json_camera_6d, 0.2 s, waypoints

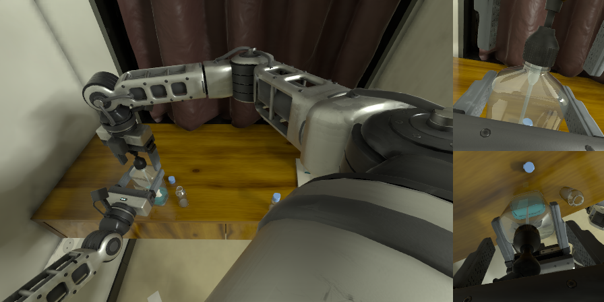R -236 32 521, 0 71 71, 98 15 -16, 92. L -236 62 564, 17 -70 69, 99 12 -12, 79. Base. Head -48 45. Camera 1338, 0 -71 -71
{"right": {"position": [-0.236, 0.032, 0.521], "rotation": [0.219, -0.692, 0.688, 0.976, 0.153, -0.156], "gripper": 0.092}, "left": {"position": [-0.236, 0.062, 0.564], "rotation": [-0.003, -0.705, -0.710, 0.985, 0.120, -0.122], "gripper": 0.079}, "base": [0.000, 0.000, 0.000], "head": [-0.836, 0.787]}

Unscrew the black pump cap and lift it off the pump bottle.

{"right": {"position": [-0.236, 0.032, 0.521], "rotation": [0.624, -0.554, 0.551, 0.781, 0.441, -0.442], "gripper": 0.092}, "left": {"position": [-0.236, 0.062, 0.564], "rotation": [-0.002, -0.704, -0.710, 0.985, 0.120, -0.122], "gripper": 0.073}, "base": [0.000, 0.000, 0.000], "head": [-0.836, 0.787]}
